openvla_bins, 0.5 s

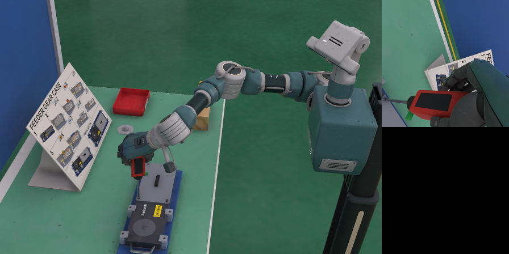R -166 103 1522, -8 39 92, -99 7 -12, 37, tips 15 18 124, 21 68 125, 3 70 125, -13 71 121, -28 67 109. Base. Camera 1236, 3 -80 -60

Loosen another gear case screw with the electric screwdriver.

128 125 126 128 128 128 57 128 128 128 128 128 128 128 128 128 128 128 128 128 128 128 128 128 128
